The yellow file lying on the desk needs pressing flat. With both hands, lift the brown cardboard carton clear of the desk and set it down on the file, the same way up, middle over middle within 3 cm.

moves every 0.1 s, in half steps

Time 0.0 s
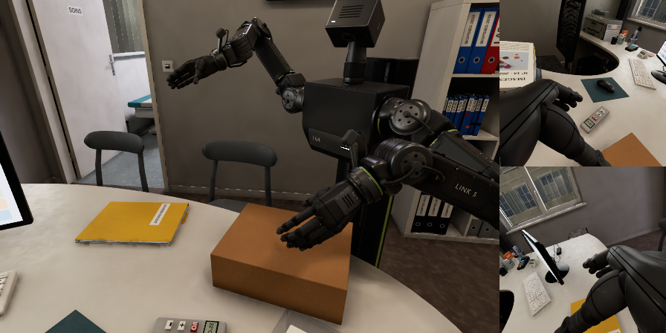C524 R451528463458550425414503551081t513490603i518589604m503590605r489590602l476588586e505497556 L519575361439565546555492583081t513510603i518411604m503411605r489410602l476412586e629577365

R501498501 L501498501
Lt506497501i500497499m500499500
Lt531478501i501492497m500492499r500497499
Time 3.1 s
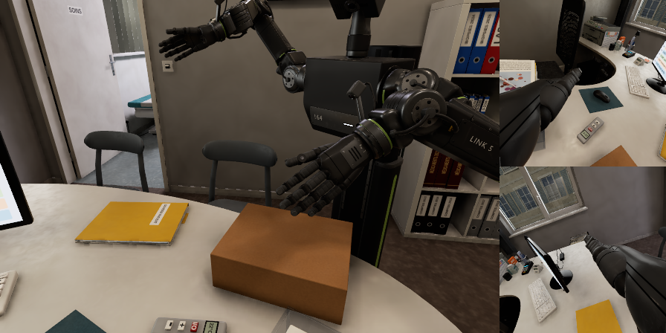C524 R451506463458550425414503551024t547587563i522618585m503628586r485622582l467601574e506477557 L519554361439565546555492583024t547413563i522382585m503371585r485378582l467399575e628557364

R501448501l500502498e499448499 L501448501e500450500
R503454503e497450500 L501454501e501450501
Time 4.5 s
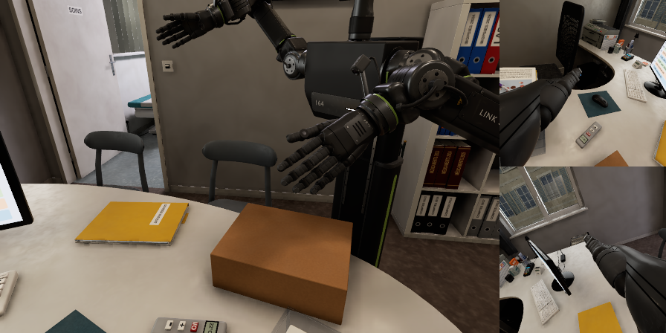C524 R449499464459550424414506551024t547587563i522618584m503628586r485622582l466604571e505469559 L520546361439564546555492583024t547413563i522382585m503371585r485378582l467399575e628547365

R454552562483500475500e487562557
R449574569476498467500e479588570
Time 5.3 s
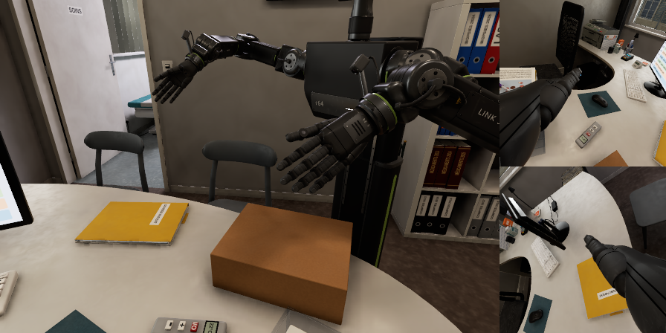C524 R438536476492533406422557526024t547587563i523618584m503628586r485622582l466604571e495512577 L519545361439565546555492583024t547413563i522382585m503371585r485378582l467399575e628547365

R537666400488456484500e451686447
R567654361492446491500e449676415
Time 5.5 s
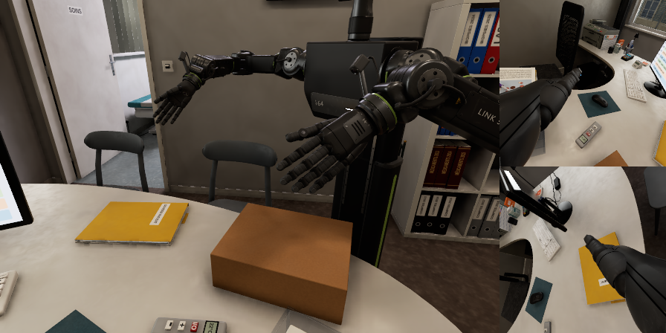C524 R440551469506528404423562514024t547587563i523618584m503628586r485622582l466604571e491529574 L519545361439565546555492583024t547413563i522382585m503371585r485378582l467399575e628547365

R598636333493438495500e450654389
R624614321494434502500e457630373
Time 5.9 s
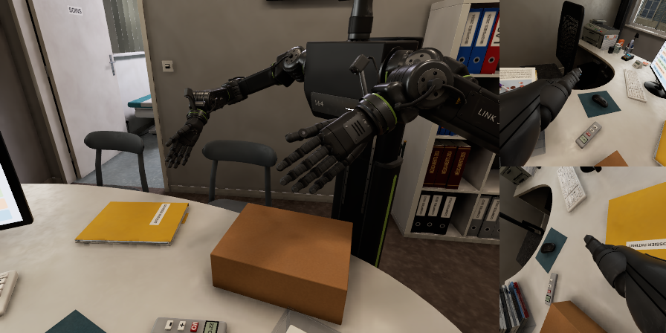C524 R460572439542524412424563481024t547587563i523618584m503628586r485622582l466604571e483553554 L519546361439565546555492583024t547413563i522382585m503371585r485378582l467399575e629547365

R644546361495442515500e479558377
R629532389496450517500e485540393
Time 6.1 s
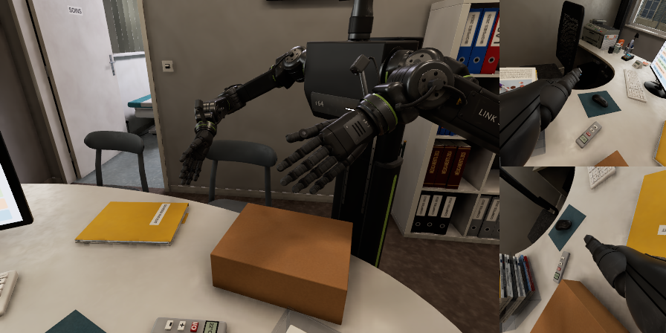C524 R473577426556525421427559467024t547587563i523618584m503628586r485622582l466604571e481559543 L519546361439565546555492583024t547413563i522382585m503371585r485378582l467399575e629547365

R604520418496460514500e491526414
R574510448496472511500i500503497e494514439
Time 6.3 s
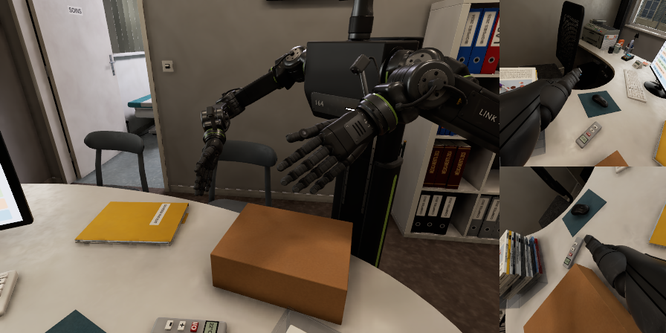C524 R484580418565527429429556456024t547587563i523619584m503628586r485622582l466604571e480561535 L519546361439565546555492583024t547413563i522382585m503371585r485378582l467399575e629547365

R541504474498484507500
Ri500503497
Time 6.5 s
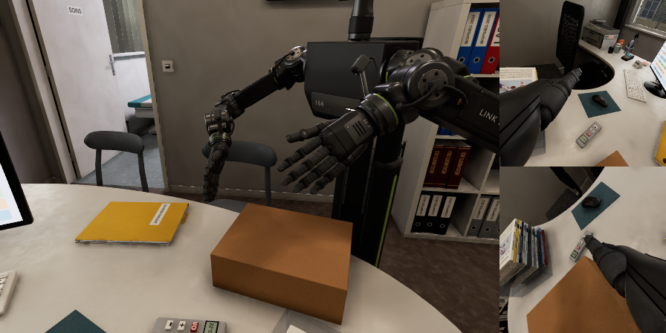C524 R488580415569528433431553451025t547587563i523620582m503628586r485622582l466604571e480562531 L519546361439565546555492583024t547413563i522382585m503371585r485378582l467399575e629547365

R504500499
hold
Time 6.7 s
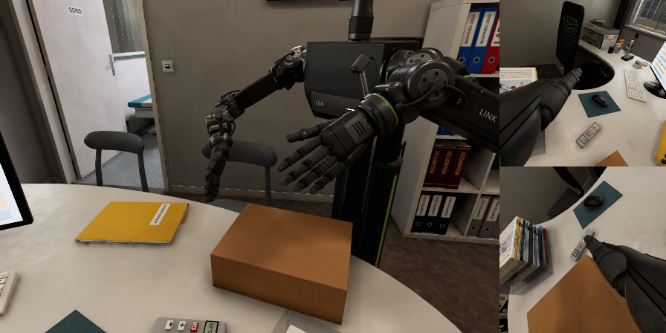C524 R489580414569528434431553451025t547587563i523621581m503628586r485622582l466604571e479562531 L519545361439565546555492583024t547413563i522382585m503371585r485378582l467399575e629547365

hold
R500498503
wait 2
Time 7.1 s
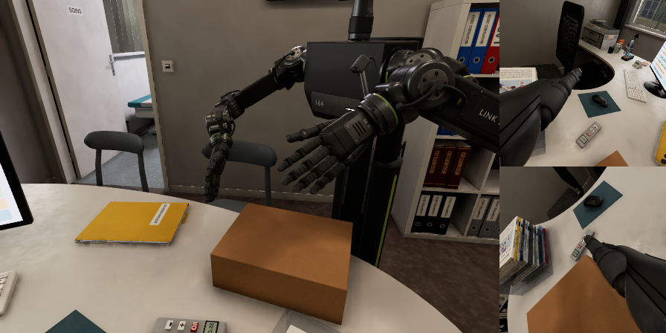C524 R489580414569528434431553451025t547587563i523621581m503628586r485622582l466604571e479562531 L519546361439565546555492583024t547413563i522382585m503371585r485378582l467399575e629547365

R501496504
hold
R501496504
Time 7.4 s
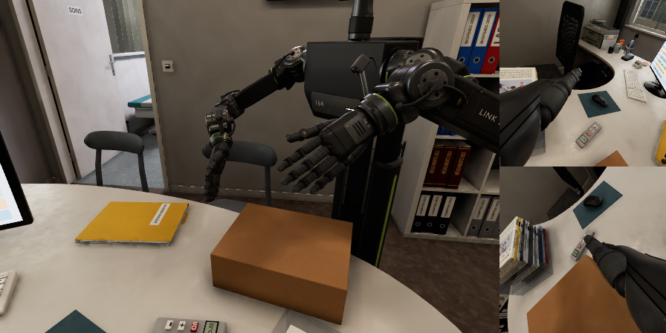C524 R489580414569528434431553451025t547587563i523621581m503628586r485622582l466604571e479562531 L519546361439565546555492583024t547413563i522382585m503371585r485378582l467399575e629547365

hold
hold
hold
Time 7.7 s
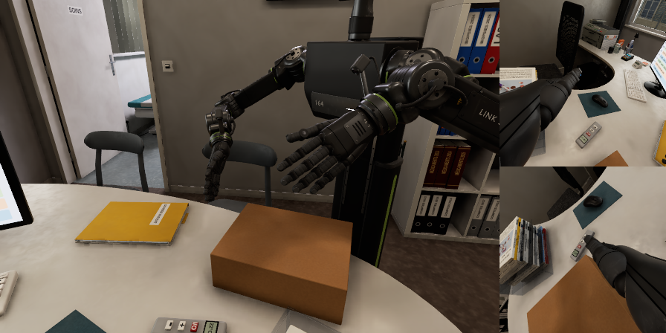C524 R489580415569528434431553451025t547587563i523621581m503628586r485622582l466604571e479562531 L519546361439565546555492583024t547413563i522382585m503371585r485378582l467399575e629547365

R503502503 L512510508505498503500
R503506503 L522524513514494507500
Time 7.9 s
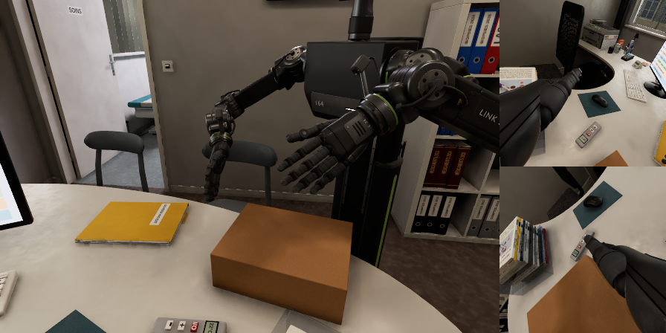C524 R489580415569528434431553451025t547587563i523621581m503628586r485622582l466604571e479562531 L520546361439564546554492584024t547413563i522382585m503371585r485378582l467399575e629547365

R504510502 L536540514522492510500
R506512500 L543552513528490513500
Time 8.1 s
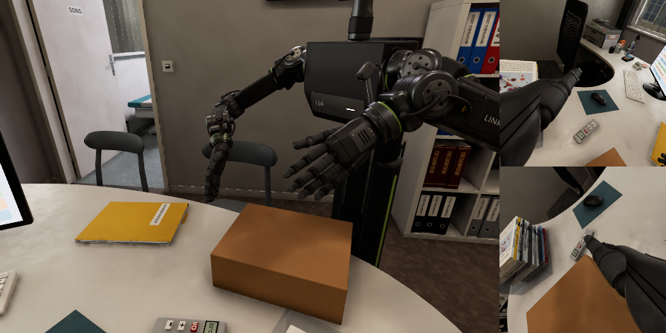C524 R489581415569528434431553451025t547587563i523621581m503628586r485622582l466604571e480562531 L522549362436559548553488584024t547413563i522382585m503371585r485378582l467399575e635546367

R506516500 L552566510533488513500
R507518502 L557576511537486515500e576512550
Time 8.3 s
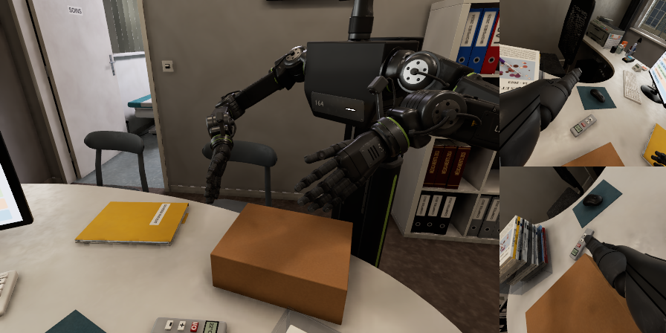C524 R490582414569528434431553451025t547587563i523621581m503628586r485622582l466604571e480563531 L526554363432552551550483585024t547413563i522382585m503371585r485378582l467399575e642544370

R507518502 L568584517539486517500e575550573
R506518500 L579588523539486517500e575578597
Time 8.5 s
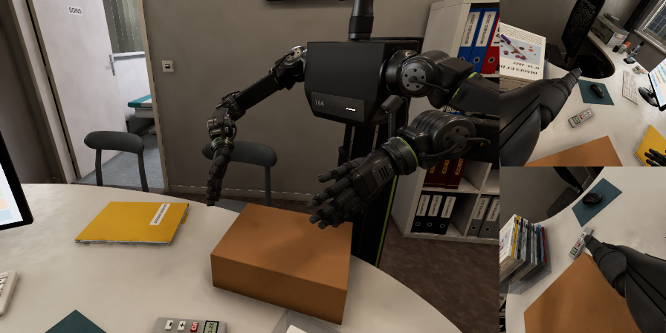C524 R490584415569528434431553451025t547587563i523621581m503628586r485622582l466604571e481564531 L531561364427542554548475584024t547413563i522382585m503371585r485378582l467399575e648548375

R506518500 L590588535537486515500
R504516502 L595584544537486515500
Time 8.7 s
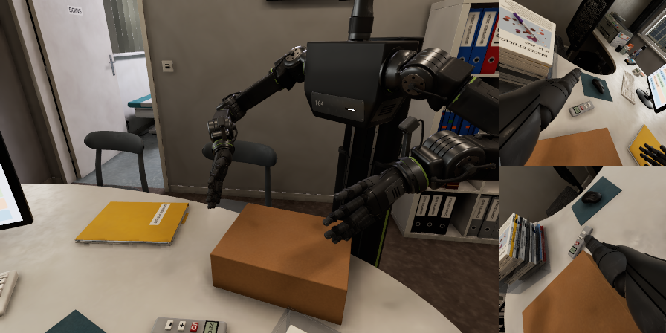C524 R490585414569528434431553451025t547587563i523621581m503628586r485622582l466604571e481564531 L536566366424534555546470583024t547413563i522382585m503371585r485378582l467399575e655555385

R505516503 L597576555537486515500
R505516503 L595568565537486515500
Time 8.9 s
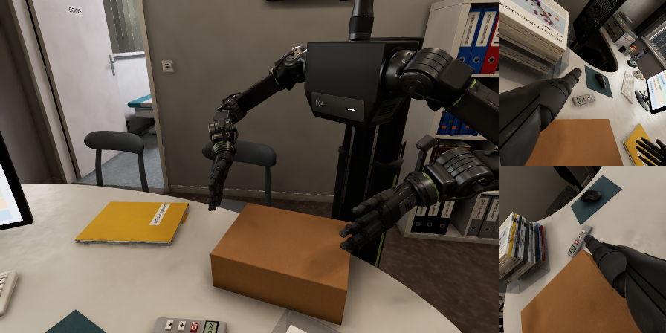C524 R491587414569528434431553451025t547587563i523621581m503628586r485622582l466604571e481565531 L547575371419522554544461581024t547413563i522382585m503371585r485378582l467399575e661560397

R504518502 L595560574536486514500
R504518502 L590550581537488515500
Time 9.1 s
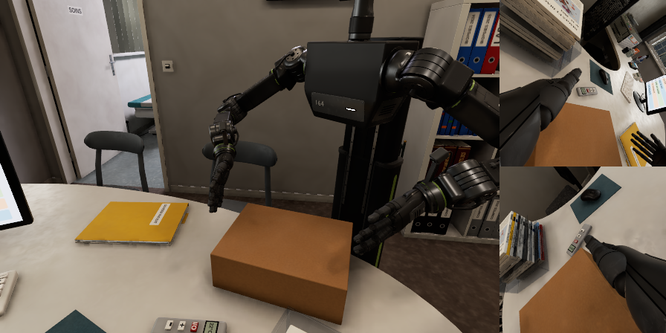C524 R491589414569528434431553451025t547587563i523621581m503628586r485622582l466604571e482566531 L555580376416513552542454579024t547413563i522382585m503371585r485378582l467399575e667563410

R506516500 L583536582535488515500
R506514500 L570522577532490515500
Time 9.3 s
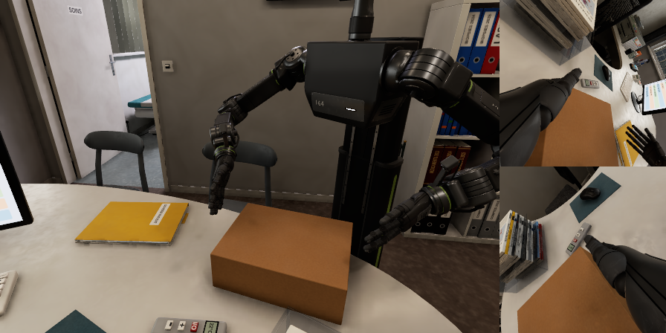C524 R492590414569528434431553451025t547587563i523621581m503628586r485622582l466604571e482566530 L562583383413504549540448575024t547413563i522382585m503371585r485378582l467399575e670564424

R504512502 L554512564525492513500e504500622
R503508500 L538506549519496510500e490508600
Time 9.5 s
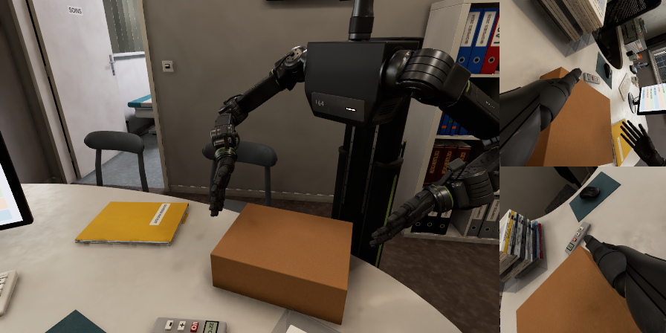C524 R492591414569528434431553451025t547587563i523621581m503628586r485622582l466604571e483567530 L568584388411497546540443572024t547413563i522382585m503371585r485378582l467399575e671563435

R503504500 L522502531e486512566
L509500516505500503500e491508532
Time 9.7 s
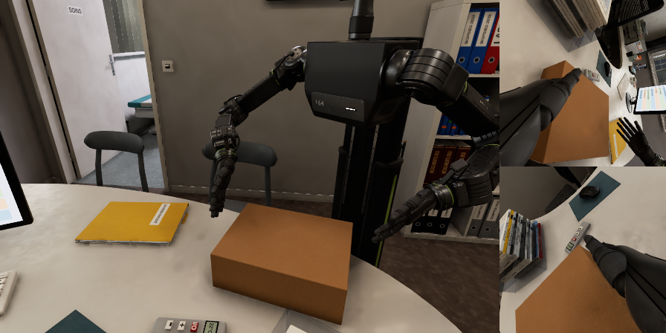C524 R492592414569528434431553451025t547587563i523621581m503628586r485622582l466604571e483567530 L570584391411494545540441570024t547413563i522382585m503371585r485378582l467399575e670564443

R501500501 L502500506
hold
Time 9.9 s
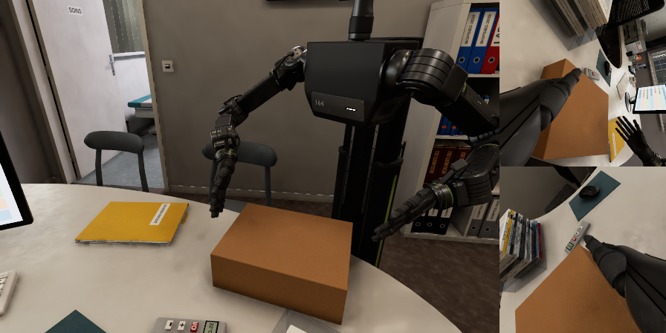C524 R492592414569528434431553451025t547587563i523621581m503628586r485622582l466604571e483567530 L571584392411492545540441570024t547413563i522382585m503371585r485378582l467399575e669564444

hold
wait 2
R501500501 L501498504
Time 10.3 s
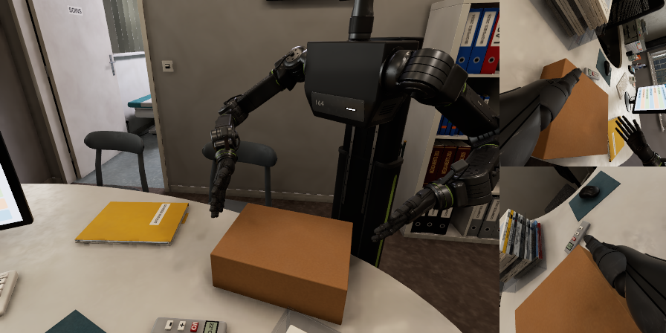C524 R492592414569528434431553451025t547587563i523621581m503628586r485622582l466604571e483567530 L571585392411492545541441569024t547413563i522382585m503371585r485378582l467399575e669565444

R503500500
hold
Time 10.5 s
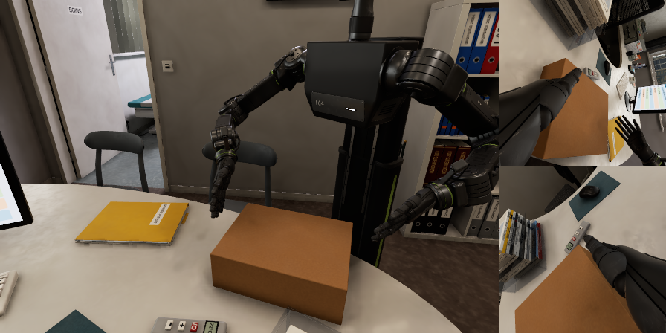C524 R492592414569528434431553451025t547587563i523621581m503628586r485622582l466604571e483567530 L571584392411492545541441569024t547413563i522382585m503371585r485378582l467399575e669564444

hold
hold
R500518500 L501518501
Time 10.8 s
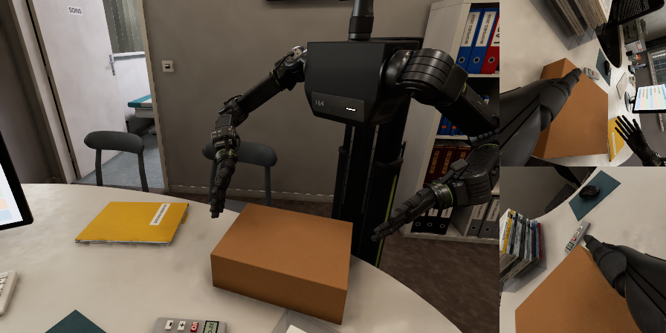C524 R492592414569528434431553451025t547587563i523621581m503628586r485622582l466604571e483567530 L571584392411492545541441569024t547413563i522382585m503371585r485378582l467399575e669564444

R500538500 L501538501
R500560500 L501562501
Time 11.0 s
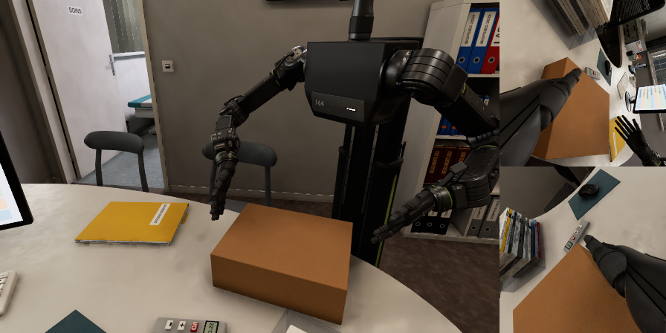C524 R492595414569528434431553451025t547587563i523621581m503628586r485622582l466604571e483568530 L571587392411492545541441569024t547413563i522382585m503371585r485378582l467399575e668566445

R501574501 L500576503
R503584500 L497584503
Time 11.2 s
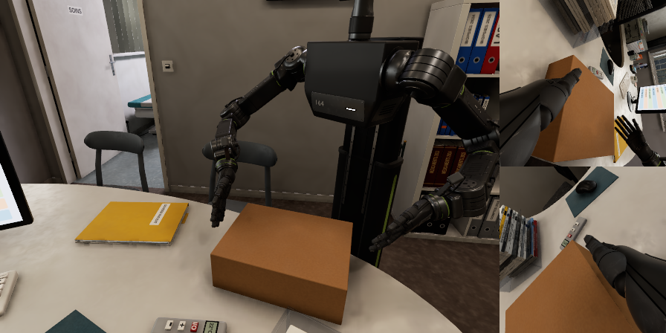C524 R492601414569528434431553451025t547587563i523621581m503628586r485622582l466604571e485570529 L571593392411492545541441569024t547413563i522382585m503371585r485378582l467399575e666569446

R507586499 L494586502
R516576497 L487576506
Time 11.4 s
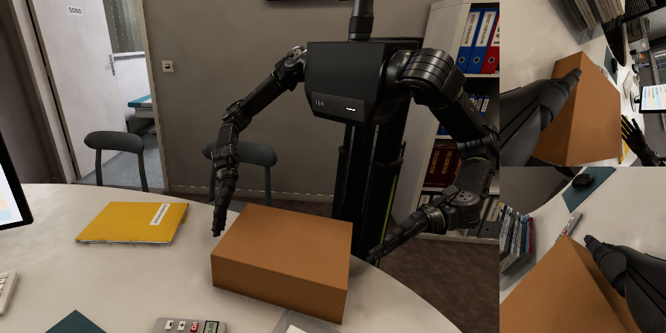C524 R493609414569528434431553451025t547587563i523621581m503628586r485622582l466604571e486572528 L570601392411492545541441570024t547413563i522382585m503371585r485378582l467399575e663572446

R527564492 L477562513
R535542488 L468542515
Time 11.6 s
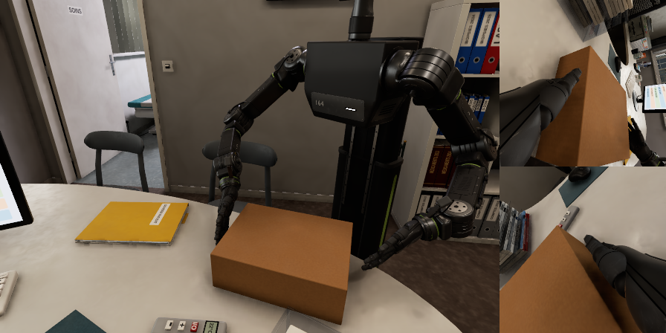C524 R494615413569528434431553451025t547587563i523621581m503628586r485622582l466604571e488574527 L568607393411491545541441569024t547413563i522382585m503371585r485378582l467399575e660575447

R539524487 L464522516
R538510488 L465508521
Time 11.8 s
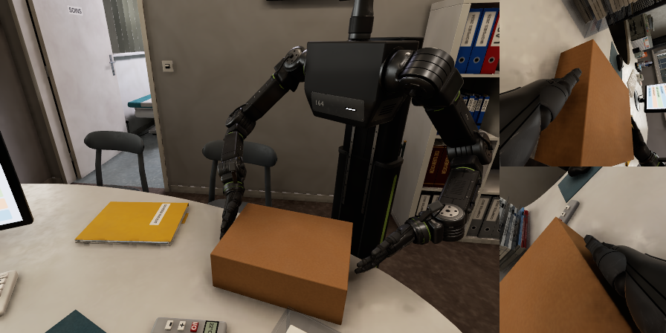C524 R498618412569528434431553451025t547587563i523621581m503628586r485622582l466604571e490576525 L565610394411492545541441569024t547413563i522382585m503371585r485378582l467399575e658577447

R538502488 L469496525500500500500
R533500489 L476492530
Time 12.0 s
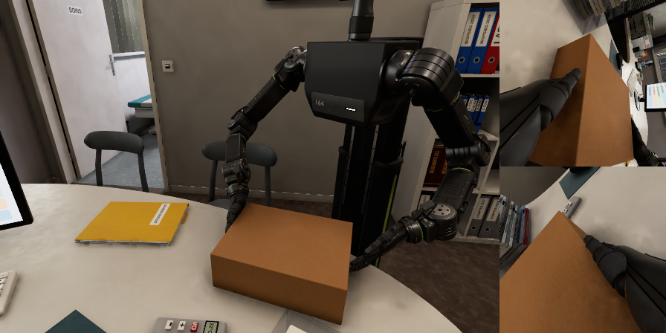C524 R500618411569528433431553451025t547587562i523621581m503629585r486622582l466604571e492578525 L562610396411492545541441569024t547413563i522382585m503370584r485378582l467399575e658578447

R535498488r500497503 L480490531
R539498487t499500502m501499501r500497503 L480490531i501499498m500501502r500499499
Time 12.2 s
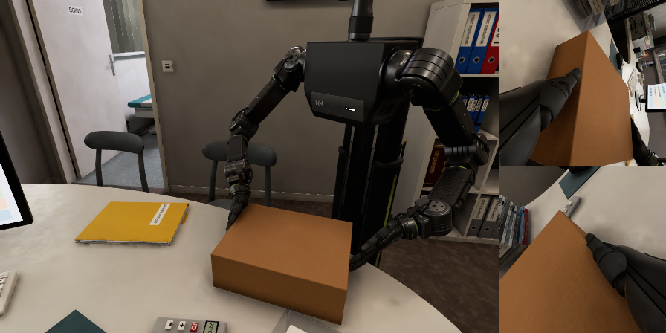C524 R501618410568529433430553452025t546589560i523622580m503630584r486623581l466604571e493579525 L561609398410493544539441571028t547413563i522379581m504367579r485376580l467399575e658577448

R539498487t500499503r500498502 L480490529i500500499
R536498489t500499503i500498501m501498502r500498501l501500500 L480492523m499506508
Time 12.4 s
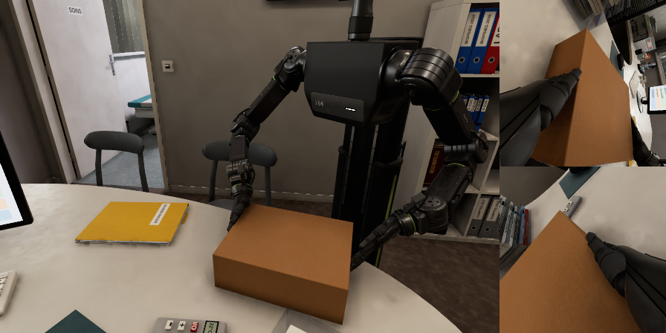C524 R502618410568529432430553452025t547589559i522622579m503630584r485623580l466605570e494580525 L560609400409495542537441572031t547413563i523375576m504363575r486374576l467399575e658576450

Rt500498504m501498503l501499501 Li500503503m499507511r499504505
Rt499498505i501498502m501497503r500498502 Li500504505m499509513r499506507
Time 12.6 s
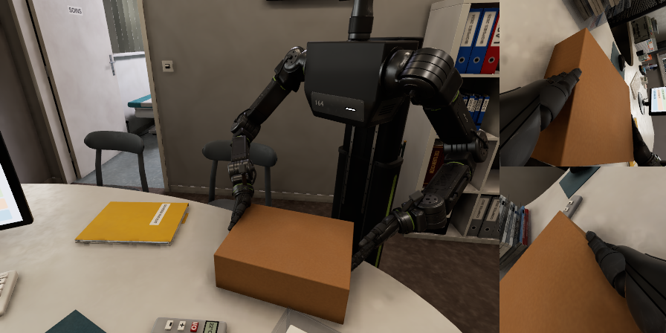C524 R503618410567529432429553453025t548589558i522622579m503631583r485623579l466605570e495581525 L560609400409496541535441572032t547413563i523374574m504363573r486372574l467399574e659576451

Rt498498506m501497504r500500501l501498502 Li500505506m499510515r499507508
Rt498497506i501498502r500499501 Li500506507m499512516r499508510
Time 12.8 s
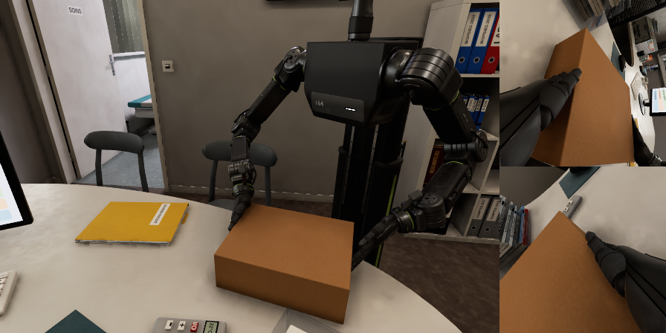C524 R503618410567529432429553453025t548589559i522622580m504630584r485623580l466605570e495581525 L560609400409496541535441573032t547413563i523374574m504363573r485373574l467399574e659576451

Rt498497506i501498502m501497504r500498503 Li500507507m498513517r499510512
R527496492t496498507i501497501m501496504r500497504l501498501 L485490513i500507508m498514518r499511512
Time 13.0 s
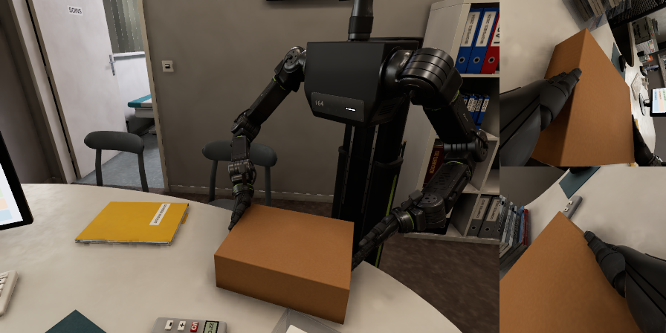C524 R503618410567530432429552453026t550587559i522622580m503630585r485623580l466604570e495581525 L560609400409496540534441573032t547413563i523374575m504363574r485373575l467399574e659576451

R527486492t494499507r500497503 L485482513m498515518r499511513
R525472492i501499499r500497503l501499500 L481468514i500510510m499516519r500511513
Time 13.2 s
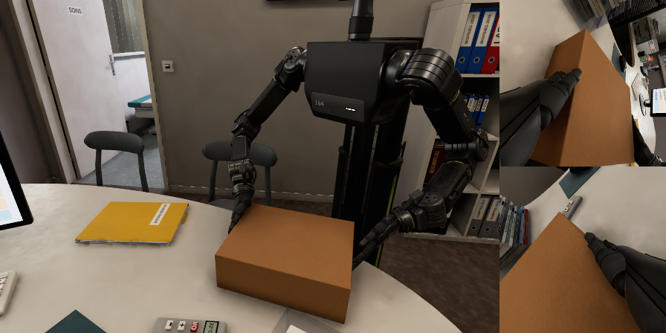C524 R503617410567529432429553453024t547588560i522621580m503629585r484623581l466604570e495581525 L560608400408497540534440573031t547413563i521375575m502363575r483374575l467399574e659575451

R522456494499496499500t496497508i501498501r501497503l501498501 L478450514i502511511m501518521r501512514l500498498
R511438501t500495508r501497504l501498501 L468432518505516512500i503512512m503520522r503513514
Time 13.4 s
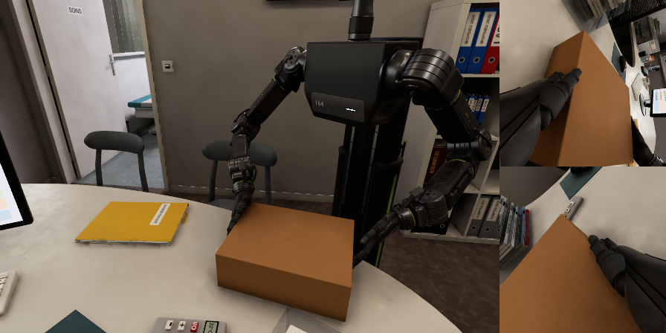C524 R503615409567529432429553453022t542590561i523621579m503629585r484623580l466604569e494580525 L560606400408497540533439572030t547413563i519376575m499364575r480374576l467398574e661574450

R501426507497498500500t501495507 L458418522502518511500i503510511m503521522r504513514l500498498
R484418515497500500500t504494507r502496504l501498502 L439412527502520511500i504509511m504521523r504513514l500498498
